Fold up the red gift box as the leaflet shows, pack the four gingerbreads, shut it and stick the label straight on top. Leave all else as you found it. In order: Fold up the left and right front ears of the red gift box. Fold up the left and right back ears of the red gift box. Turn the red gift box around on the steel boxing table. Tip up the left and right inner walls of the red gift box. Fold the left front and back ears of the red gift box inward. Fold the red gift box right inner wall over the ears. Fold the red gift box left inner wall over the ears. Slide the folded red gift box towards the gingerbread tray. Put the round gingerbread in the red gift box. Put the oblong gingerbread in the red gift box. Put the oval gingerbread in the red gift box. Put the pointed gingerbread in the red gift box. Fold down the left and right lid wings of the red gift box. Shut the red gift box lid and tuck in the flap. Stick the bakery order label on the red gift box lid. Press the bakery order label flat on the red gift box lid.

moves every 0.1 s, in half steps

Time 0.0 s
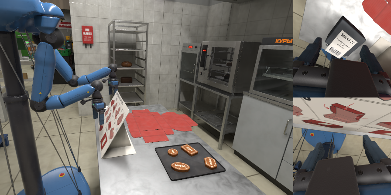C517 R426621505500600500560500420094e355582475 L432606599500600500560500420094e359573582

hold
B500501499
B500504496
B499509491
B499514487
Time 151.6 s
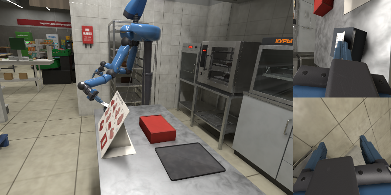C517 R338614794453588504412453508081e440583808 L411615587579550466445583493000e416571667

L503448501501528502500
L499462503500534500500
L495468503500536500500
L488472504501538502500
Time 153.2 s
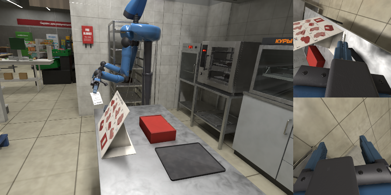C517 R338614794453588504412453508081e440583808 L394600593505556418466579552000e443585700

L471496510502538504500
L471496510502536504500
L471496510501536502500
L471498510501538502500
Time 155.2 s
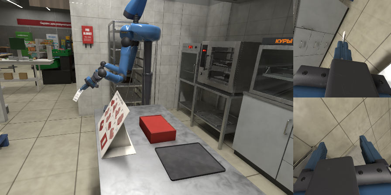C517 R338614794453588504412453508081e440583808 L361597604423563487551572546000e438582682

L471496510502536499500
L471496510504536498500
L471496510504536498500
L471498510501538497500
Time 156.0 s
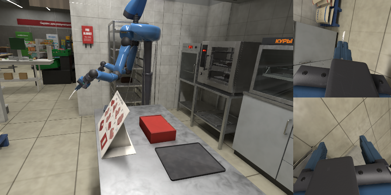C517 R338614794453588504412453508081e440583808 L351597607427564523568570521000e428574664

hold
B498500500
B492498500
B483496500
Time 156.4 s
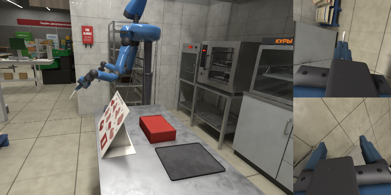C517 R339614794453588504412453508081e442583808 L352597607427564523568570521000e430574665

B474494500
L510492502 B465492500
B457490501
B451488501
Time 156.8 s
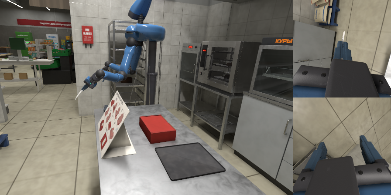C517 R354614796453588504412453508081e457583810 L367597609427564523568570521000e445574666

B446487501
B442486500
B438485500
B435485501
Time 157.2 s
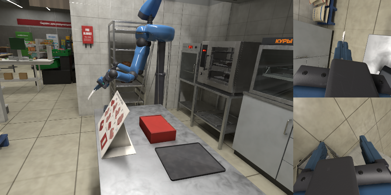C517 R380614799453588504412453508081e483583813 L394597612427564523568570521000e471574670

B434485501
B434484501
B436484501
B439486500
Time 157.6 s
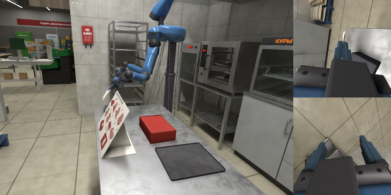C517 R410614802453588504412453508081e513583816 L425596615426564522568571522000e501574673

B444487500
B449488501
B454489501
B461491500
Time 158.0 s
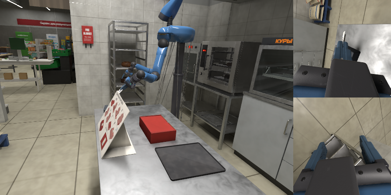C517 R434614805453588504412453508081e536583819 L449596618426564522567571522000e525574676

B469493500
B478495500
B486496500
B494499500
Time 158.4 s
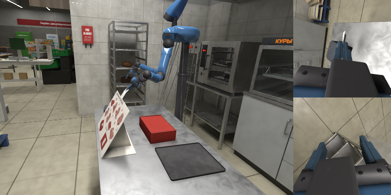C517 R445613806453588504412453508081e547583820 L460596619426564522567571522000e536574677

B498502500
B496506500
B491510501
B487514501
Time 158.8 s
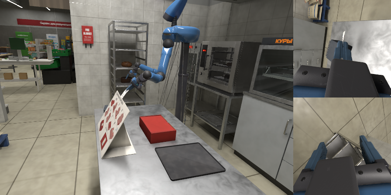C517 R445615804453588504412453508081e549583818 L460596617427564522568570522000e538574674

B483517501
B480520500
B478523500
B476525501
